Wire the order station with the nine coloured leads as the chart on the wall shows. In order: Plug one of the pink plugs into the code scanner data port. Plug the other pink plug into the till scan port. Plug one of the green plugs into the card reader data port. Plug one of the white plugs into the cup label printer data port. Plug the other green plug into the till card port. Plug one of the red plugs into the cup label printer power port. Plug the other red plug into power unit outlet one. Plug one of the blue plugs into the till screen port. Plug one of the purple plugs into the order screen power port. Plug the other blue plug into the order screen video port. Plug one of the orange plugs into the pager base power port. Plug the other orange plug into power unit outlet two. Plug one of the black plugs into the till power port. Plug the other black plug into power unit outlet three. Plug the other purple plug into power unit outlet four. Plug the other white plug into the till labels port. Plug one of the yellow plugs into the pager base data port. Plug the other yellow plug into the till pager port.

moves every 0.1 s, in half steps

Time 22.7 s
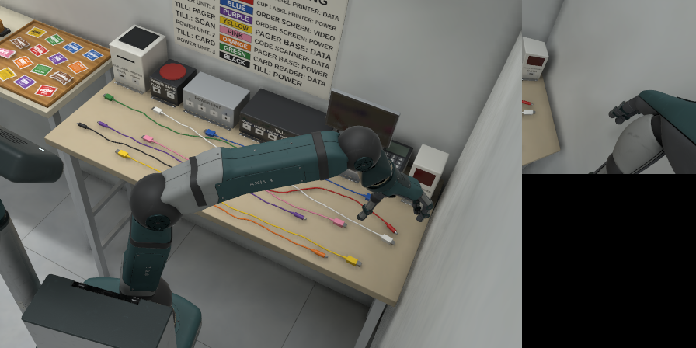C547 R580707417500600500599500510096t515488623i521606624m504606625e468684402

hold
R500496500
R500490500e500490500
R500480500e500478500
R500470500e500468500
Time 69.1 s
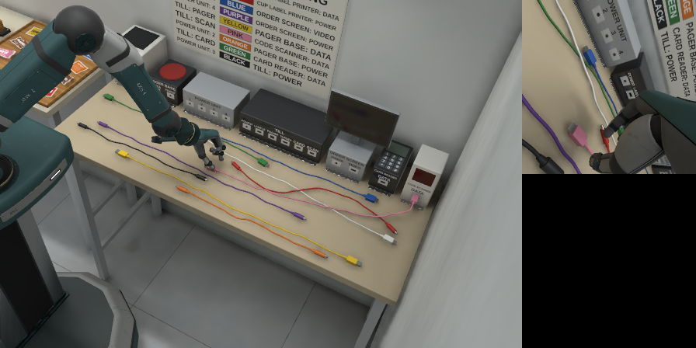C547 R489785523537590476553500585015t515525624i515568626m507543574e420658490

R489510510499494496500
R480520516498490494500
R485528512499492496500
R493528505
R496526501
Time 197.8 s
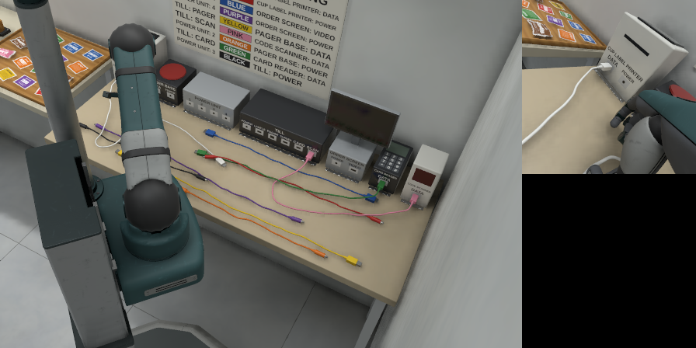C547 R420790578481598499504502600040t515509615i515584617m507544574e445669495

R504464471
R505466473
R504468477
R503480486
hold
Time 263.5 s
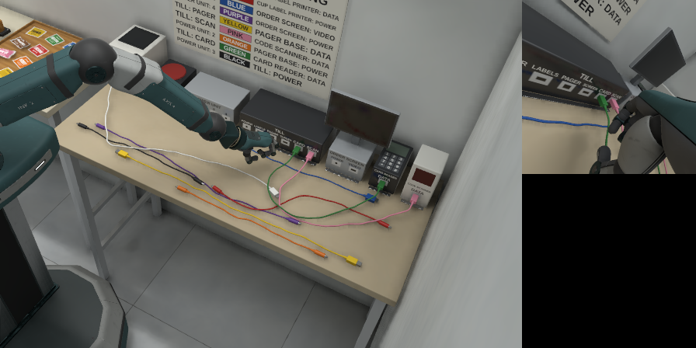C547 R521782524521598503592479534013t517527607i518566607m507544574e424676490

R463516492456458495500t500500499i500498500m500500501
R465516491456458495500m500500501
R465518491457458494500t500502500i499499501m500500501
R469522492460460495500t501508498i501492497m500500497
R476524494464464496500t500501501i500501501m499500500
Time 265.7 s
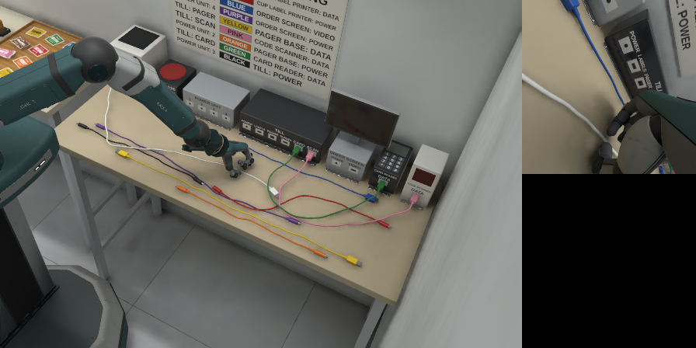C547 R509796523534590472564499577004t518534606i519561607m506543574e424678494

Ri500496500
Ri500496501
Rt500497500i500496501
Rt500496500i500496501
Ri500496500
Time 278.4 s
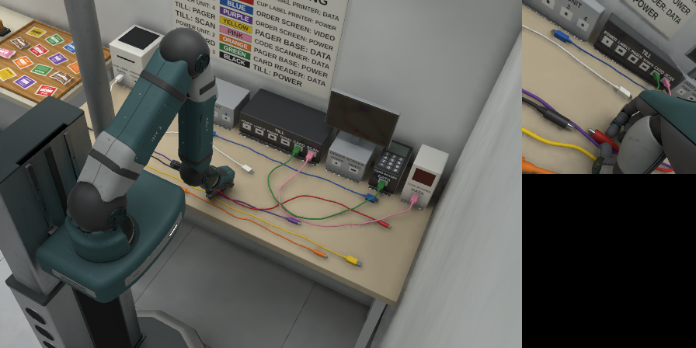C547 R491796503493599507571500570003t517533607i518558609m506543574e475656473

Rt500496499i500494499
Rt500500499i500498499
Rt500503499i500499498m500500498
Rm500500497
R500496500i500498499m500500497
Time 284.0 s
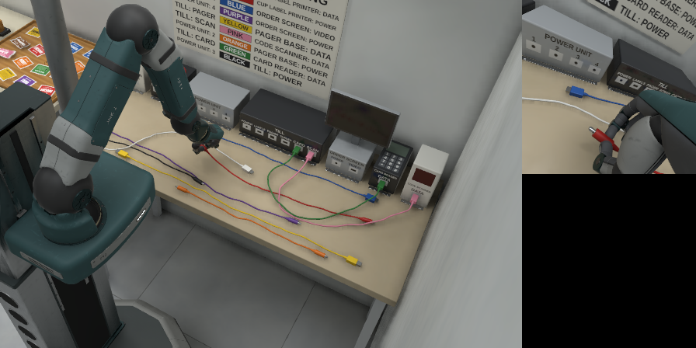C547 R480783531481598509578509562000t518535606i519554608m506545562e449648478

B438500501
B434500500
B432500500
B430500501
B430500501
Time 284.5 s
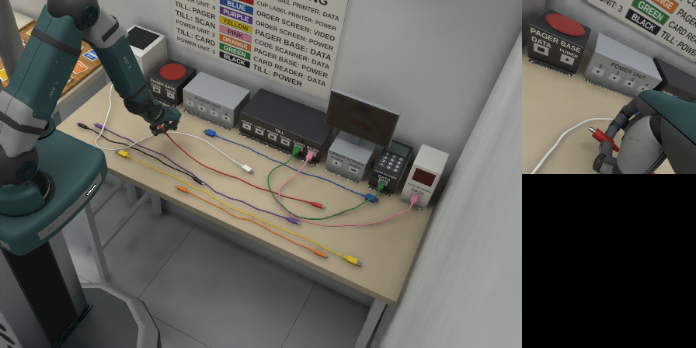C547 R448783549481598509578509562000t518535606i519554608m506545562e418648496

B432500500
B436500500
B441500500
B446500501
B451500501
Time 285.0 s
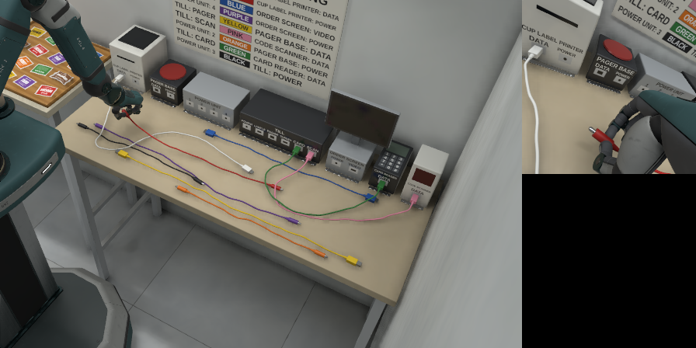C547 R419783565481598509578509562000t518535606i519554608m506545562e388648512

B459500500
B468500500
B477500500
B486500500
hold
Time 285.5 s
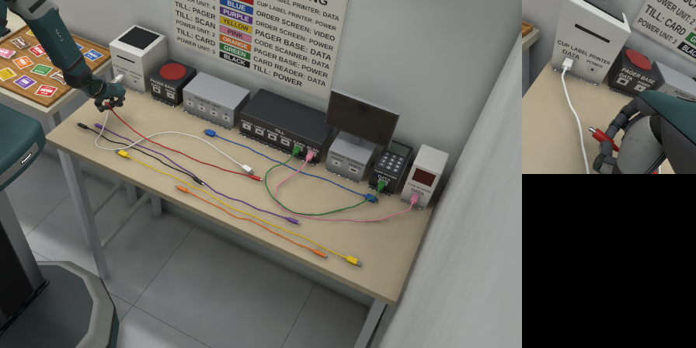C547 R404783573482598509578509562000t518535606i519554608m506545562e374648519

hold
hold
hold
R498500501
hold
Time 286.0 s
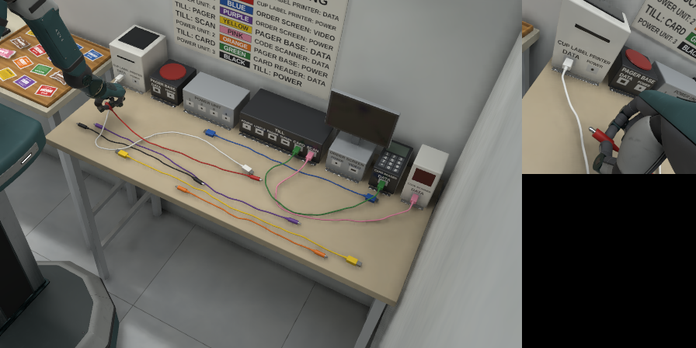C547 R404783573481598509578509562000t518535606i519554608m506545562e374648519

hold
hold
R500492506500512511500
R500488513499524520500
R500490519496532525500
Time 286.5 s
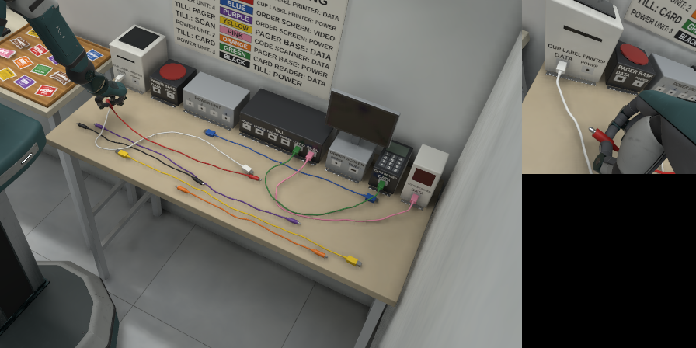C547 R404781574473596511583517553000t518535606i519554608m506545562e374648519

R500498523495534527500
R499502526495536527500
R499504528494538525500
R499504528494538524500
R500506530492538524500
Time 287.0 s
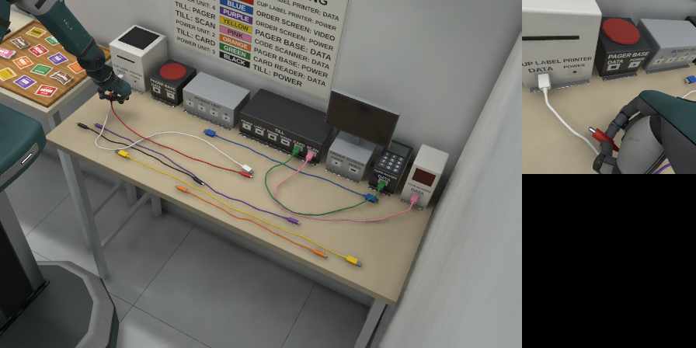C547 R403782582456588519589541520000t518535606i519554608m506545562e374651522

R503506531491540522500
R505508532490540520500
R508510535488540519500
R511512541487540517500
R516516545488540515500t501518489i504481485
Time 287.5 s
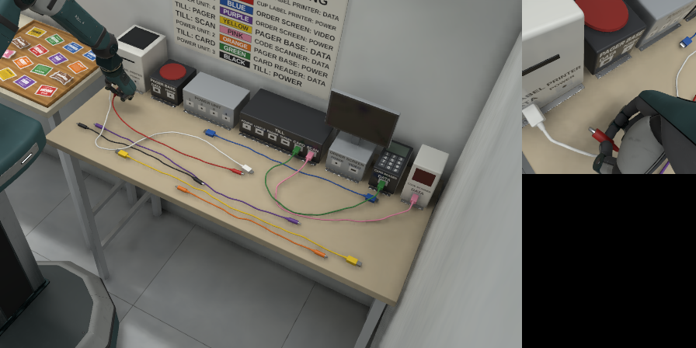C547 R405784591449582527582556486000t518535606i519554608m506545562e376658529

R521518548488538513500
R523518545489534510500
R520514537490526508500
R510508522495514504500
hold
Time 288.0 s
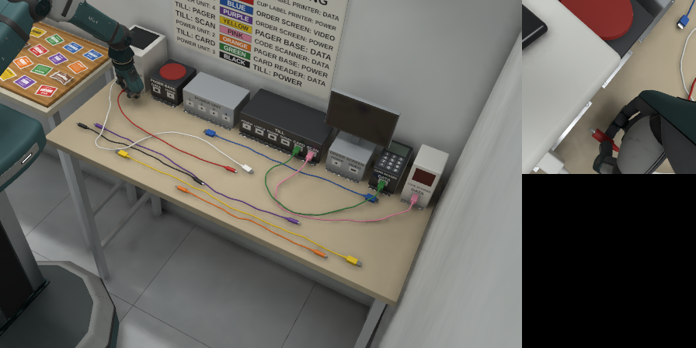C547 R410788602450580534569560460000t518535606i519554608m506545562e379670536

hold
hold
R506502504500502500500
R509504512
R510504516502502499500
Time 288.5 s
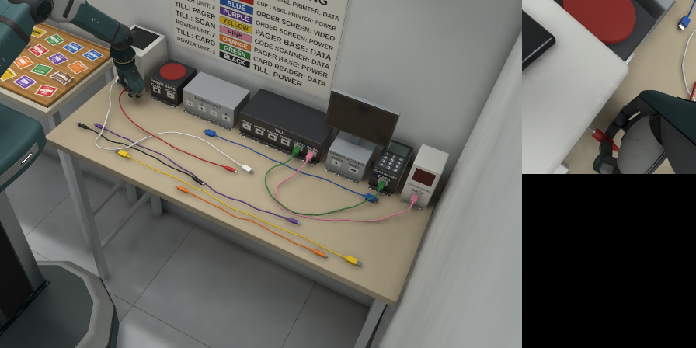C547 R411789604450580534569560459000t518535606i519554608m506545562e380671537

R509504514
R509502514
R507500512
R506498511
R505494509
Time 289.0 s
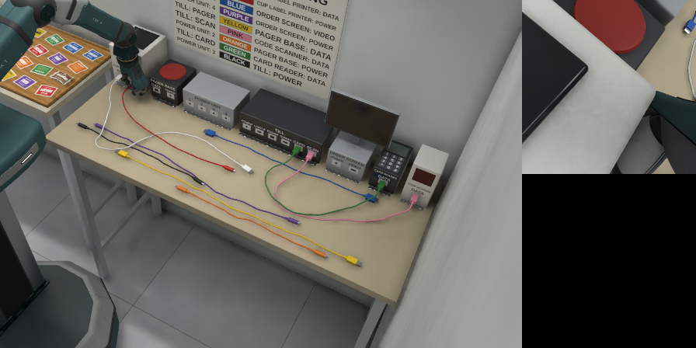C547 R413789607451580535569560459000t518535606i519554608m506545562e381675538

R502498506
R499502504
R501504502
R500506500
R502504499
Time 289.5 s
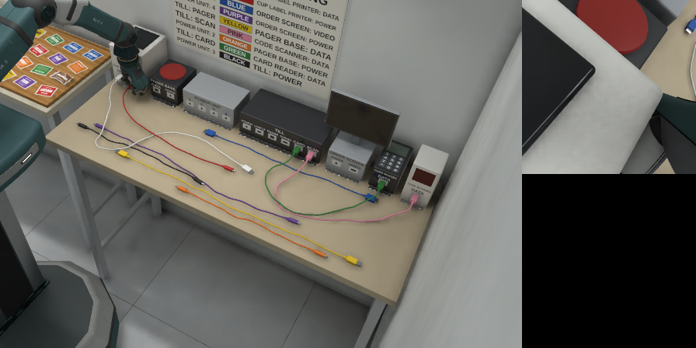C547 R413789608451580535569560460000t517535606i519554608m506545562e381675538

hold
R503498497
R501496497
R500494500
hold
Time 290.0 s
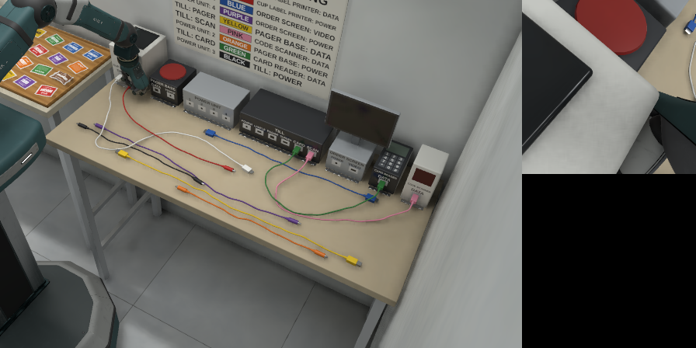C547 R413789608451580535569560459000t517535606i519554608m506545562e381675538

R501498502
R501502502
R501502504
R504500505
hold
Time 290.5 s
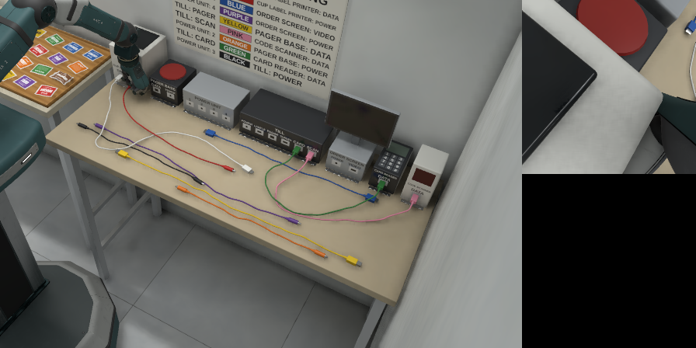C547 R413789608451580535569560459000t517535606i519555609m506545562e381676538

hold
hold
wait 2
R502500506
R505500507
R505500509
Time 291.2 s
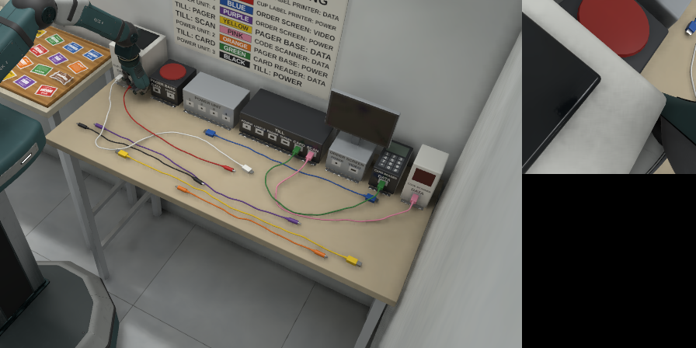C547 R414789608451580535569560459000t516535606i519554608m506545562e381676539

hold
R503500508
hold
hold
R505498507
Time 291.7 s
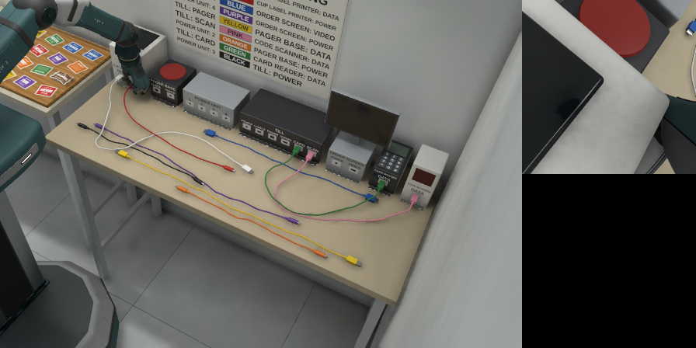C547 R414789609451580535569560459000t516535606i519555609m506545562e381677539

R506498511
R507500514
R509500518t505518489
R509498520
hold
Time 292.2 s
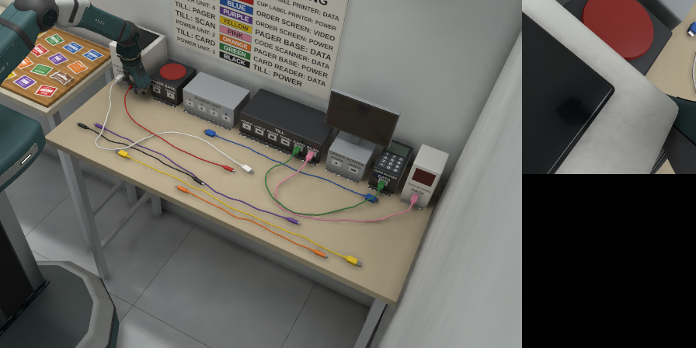C547 R414789610451580535569560459000t513536606i519555609m506545562e381678539

hold
hold
R506500511
R505502509
hold
R507500508
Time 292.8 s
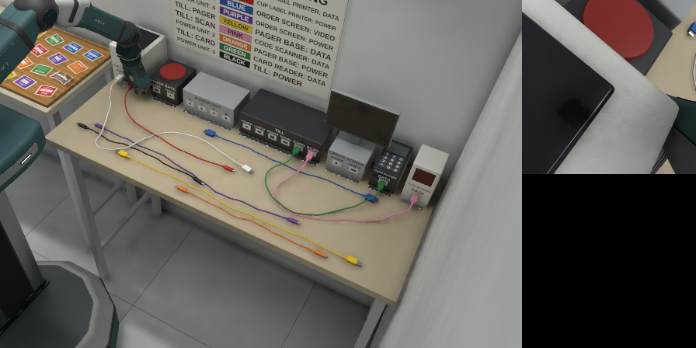C547 R414789610451580535569560459000t513536606i519555609m506545562e381678539

R507496508
R508494510
R506494511
R505494513
R503494514
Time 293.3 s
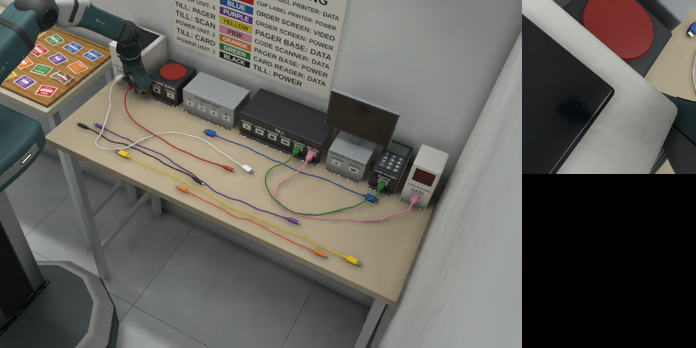C547 R414789610451580535568560459000t513536606i519555609m506545562e381678539

R501496515
R504500516
R502504512500498500500
R505504509
hold
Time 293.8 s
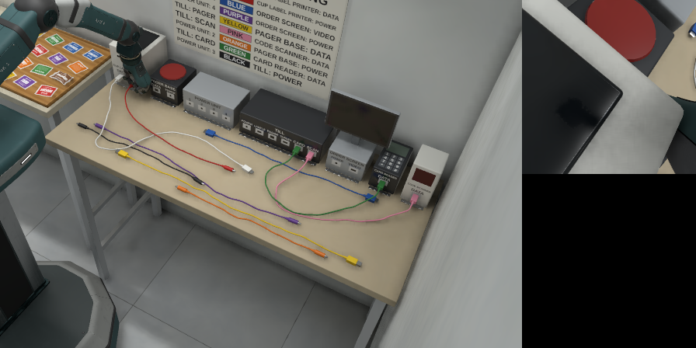C547 R415789610451580535569560459000t514535606i519555609m506545562e381679540

R507502508
R505498509
R505498509
hold
hold
R501502502500500500500
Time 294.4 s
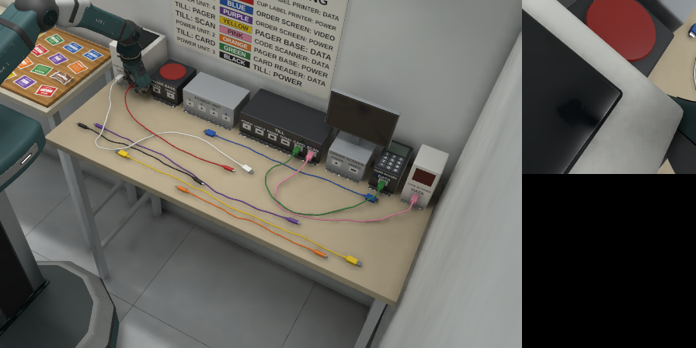C547 R415789610451580535569560459000t514535606i519555609m506545562e381679540

hold
hold
hold
R500500500500500500500
hold
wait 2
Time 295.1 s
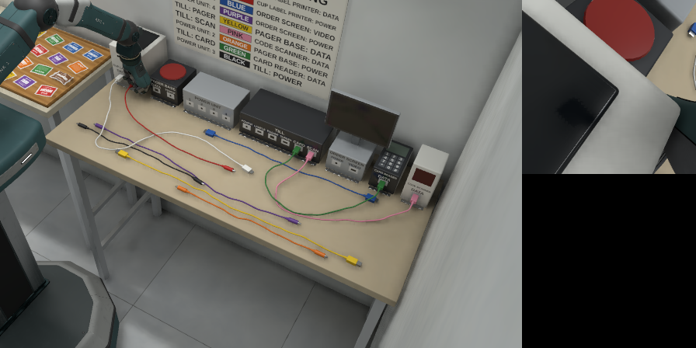C547 R414789610451580535569560459000t515535606i519555609m506545562e381678539

R500500500
hold
Rt504518489i504481486
hold
Rt503515492i503485489
Rt501506497i501493496
Rt500499500i500501500
Rt500496501i500503500
Rt501495501i500505500
Rt501490500i499512499m500499505
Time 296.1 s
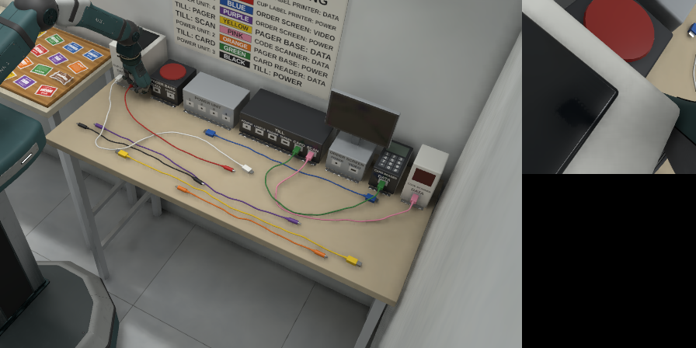C547 R414789610451580535569560459005t514532606i519558609m506545562e381678539

Rt502491500i499510499m500499506
Rt502498500i499506499m500500507
Rt502502500m500500506
Ri500499500m500500505
Rm500499504
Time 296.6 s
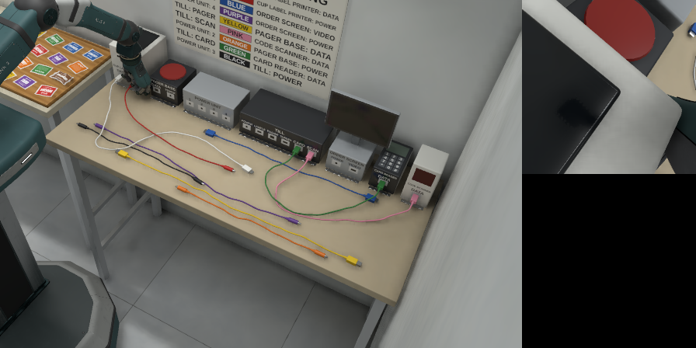C547 R414789610451580535569560459013t517527607i517567608m506544572e381678539

hold
hold
R508486499m500500501
R517472494500502500500
R522464477502506499500
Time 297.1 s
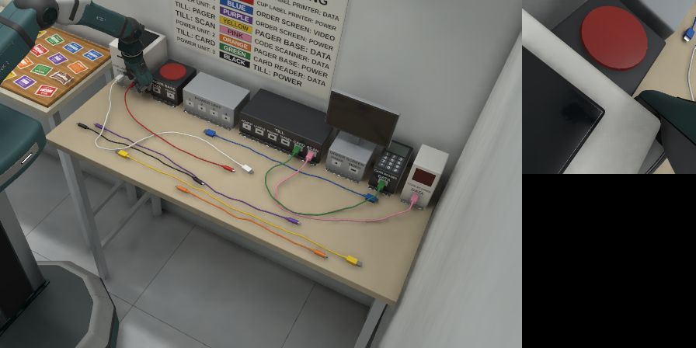C547 R417785609451580536568560459012t517528606i518566608m506543574e382676538

R523466458502508499500
R524472438502510499500
R526480425504512499500
R525486423503512497500
R522488426502512499500
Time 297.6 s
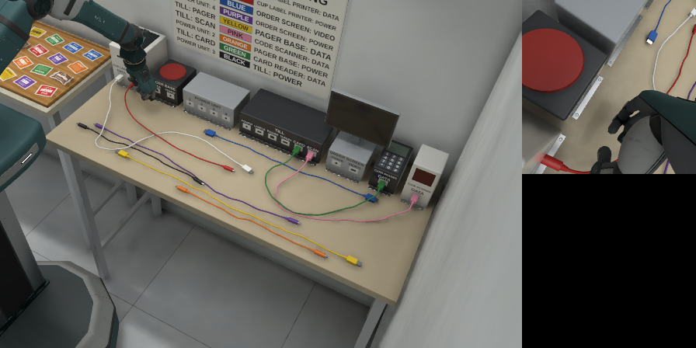C547 R424779592457580543565560453012t517528606i518566608m506543574e384663528

R518492438502510499500
R514494450502508499500
R507496472500504500500
R503498490
hold
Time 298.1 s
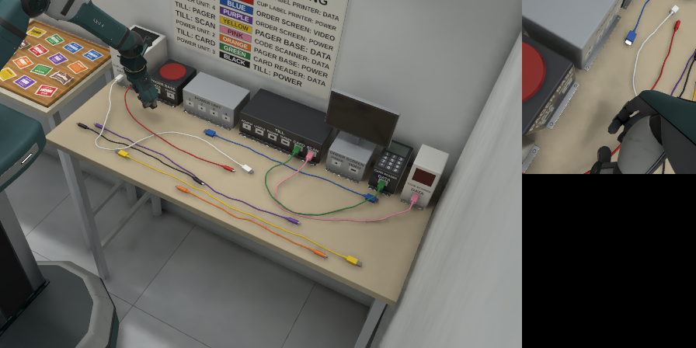C547 R426778583460579546563560451012t517528606i518566608m506543574e385658523

hold
hold
B506500500
B517500500
B529500500
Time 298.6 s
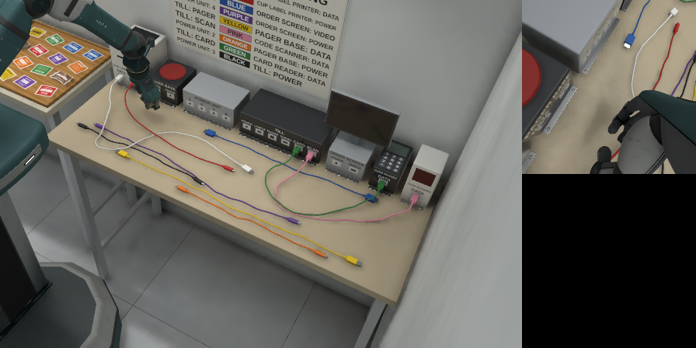C547 R428778582460580545563560451012t517528606i518566608m506543574e387658521

B540500499
B550500499
B557500500
B562500500
B565500500
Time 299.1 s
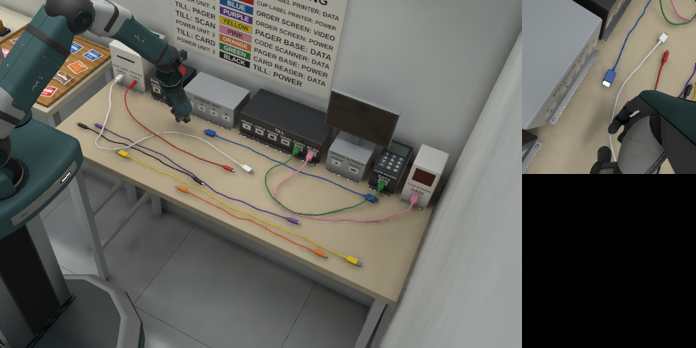C547 R456778567460580545563560451012t517528606i518566608m506543574e412658508

B565500499
B563500499
B560500500
B553500500
B544500500
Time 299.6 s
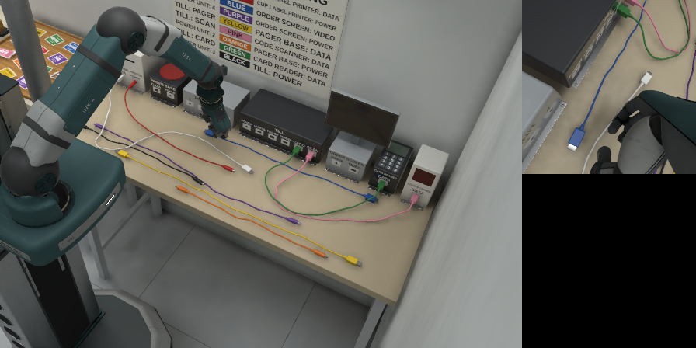C547 R482778553460579545563560451012t517528606i518566608m506543574e440658493

B534500500
B523500500
B511500500
hold
hold
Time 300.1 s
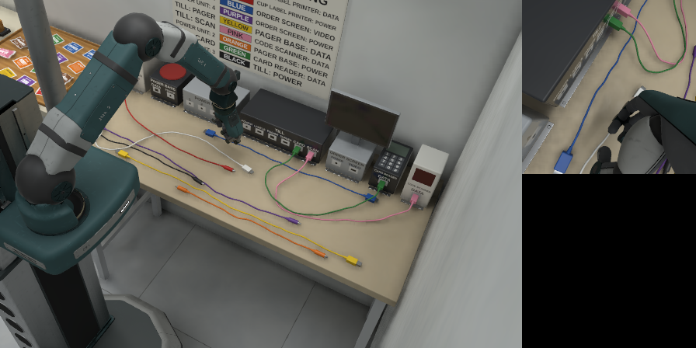C547 R491778548460579545563560450012t517528606i518566608m506543574e450658487

hold
hold
hold
hold
R497502492493520509500
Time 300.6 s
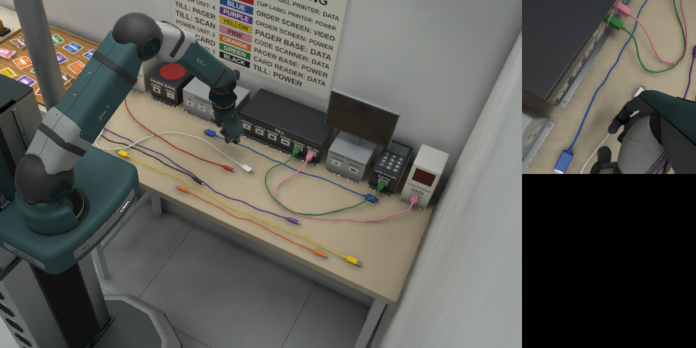C547 R491778548460579546562560449012t517528606i518566608m506543574e450658488

R496504482485538516500
R496506478479546518500
R494510477476548517500
R494512477474550516500
R494512479472550512500
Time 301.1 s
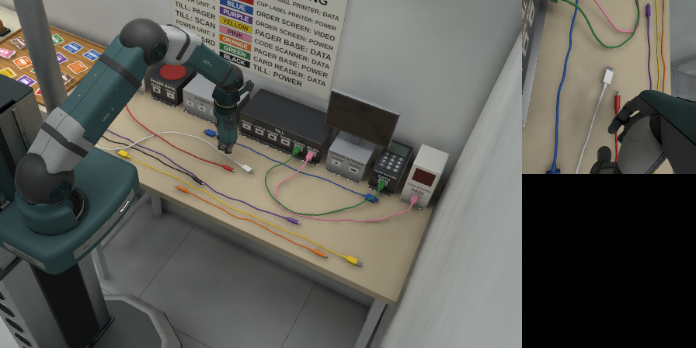C547 R490781542468584545522552418012t517528606i518566608m506543574e452663490

R494512479470548511500
R494512479469546509500
R494514479467546508500
R494514477466546506500
R494514477463544503500
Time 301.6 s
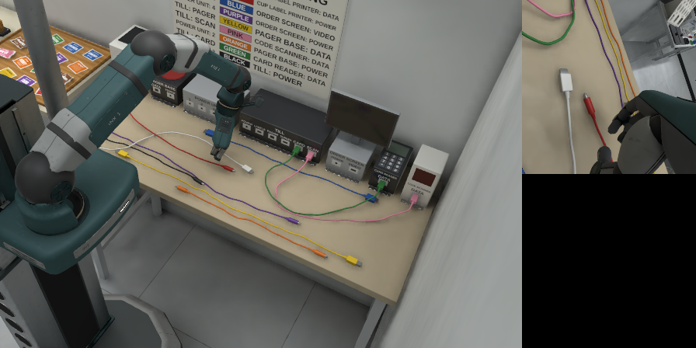C547 R489784536478592532483528406012t517528606i518566608m506543574e456672494

R496516478463542503500
R496520482464538500500
R497522486465534498500
R497514492478520499500
R499506496494506500500
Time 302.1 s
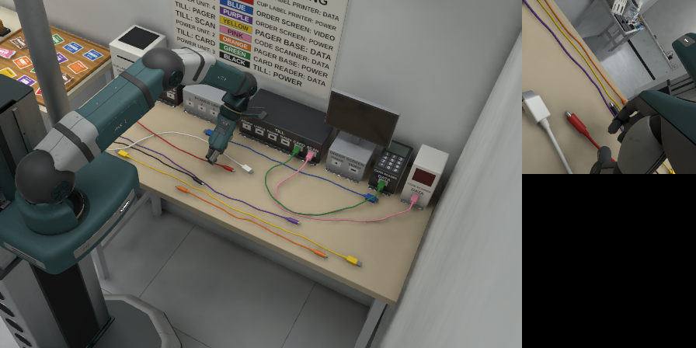C547 R489789531485598508453500412012t517528606i518566608m506543574e459686498

hold
R499500498500500500500
R502500499
R514502493500504500500
R526508484500506500500
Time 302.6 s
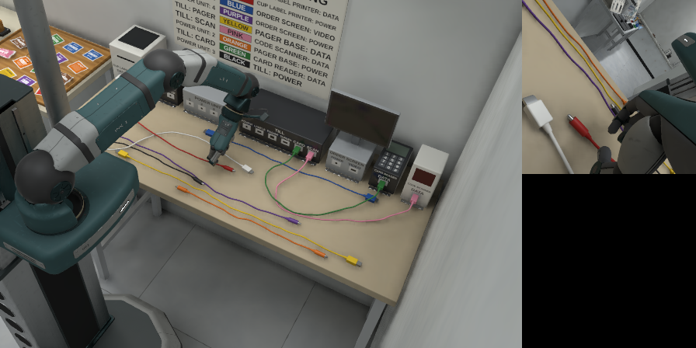C547 R490790529485599508451500413012t517528606i518566608m506543574e460686498

R531518480500508500500
R528524483500508500500
R516526492
R505524496
R499520498
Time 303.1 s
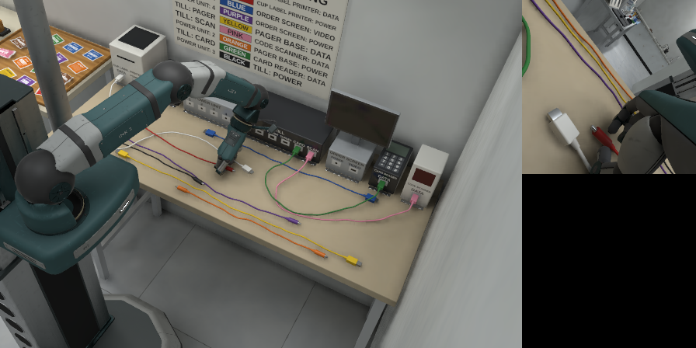C547 R495795526485598509448499415012t517528606i518566608m506543574e464693496

R500514500
R501508502
hold
hold
Ri499500501
Rt501505500i500496501
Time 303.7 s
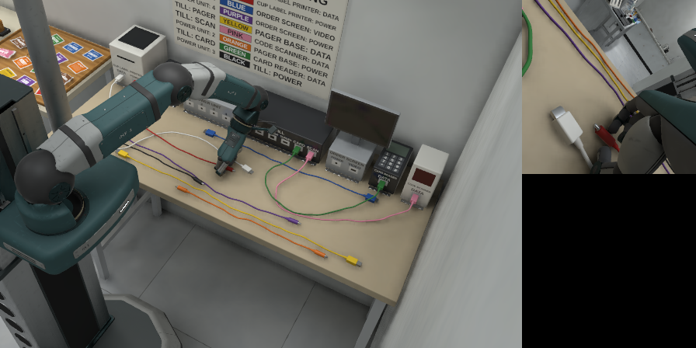C547 R495797526485598509448499415012t517528606i518566607m506543574e464694496

hold
Ri500496501
Ri500496501
Ri500496501
Rt500502500i500496501
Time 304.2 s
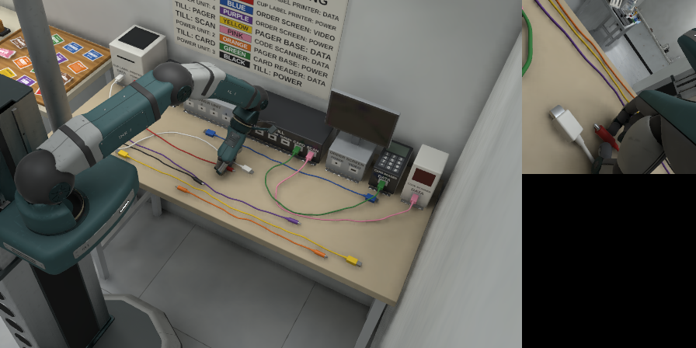C547 R495797527485598509448500415004t518533606i518560607m506543574e464694496

Rt500502500i501496501
Rt500503500i501496501
Rt500502499i500497499
R500506500t501511495i501490495m500500497
Rt502518489i503484490
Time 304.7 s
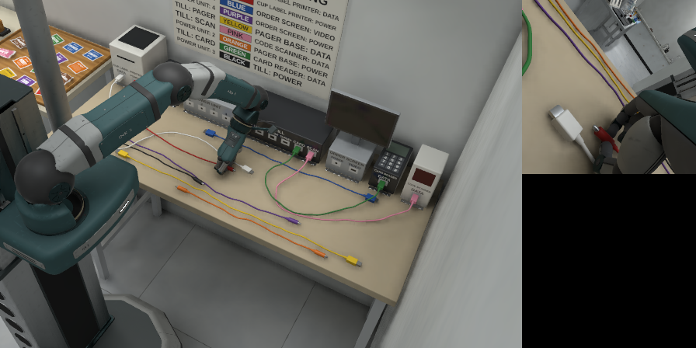C547 R495797527485598509448500415001t518535606i519557607m506543574e464694496

Rt503520488i504483489m500500497
Ri504482489m500500497
Rm500500497
Rm500500497
Rm500500497
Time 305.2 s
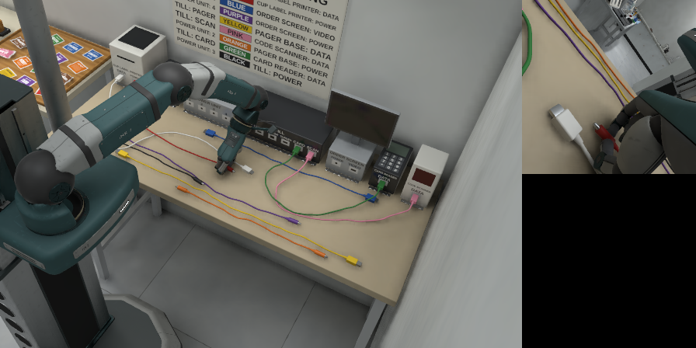C547 R495797527485598509448499415000t518537605i519557607m507544569e464694496

hold
Rm500500497
R499500498
R499494498m500500497
R502486499t502516490i504483489m500501498
R502478499t501512493i503487492m500501498
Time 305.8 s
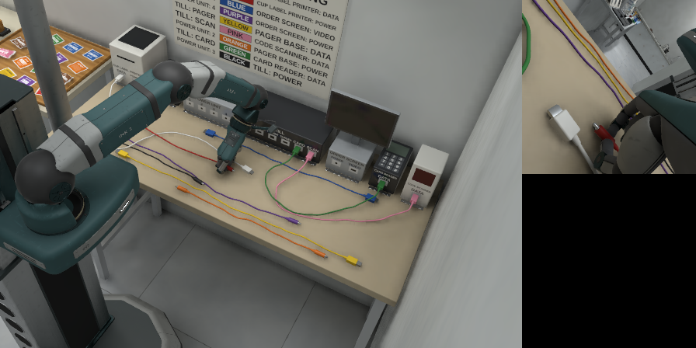C547 R495796527485598509448500415000t518537605i519557608m507544564e464693496

R500474500t501508496i502490495m500501498
R499474498t501507496i502491495m500501498
R499482498m500501499
R500492500
hold
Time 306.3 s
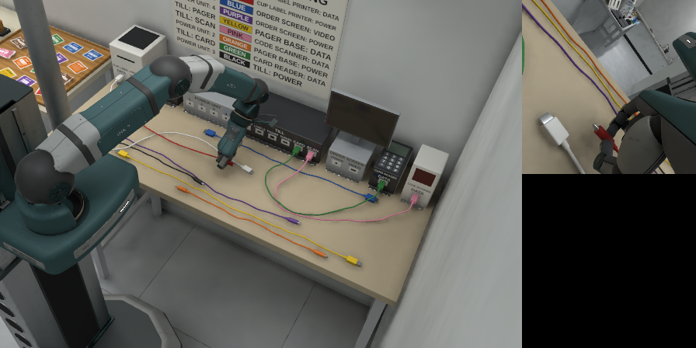C547 R495790527485598509448500415000t518536605i519557608m507545562e463689495

hold
R494480502504494501500
R489458506511488500500
R479440514517480500500
R471430521522472501500
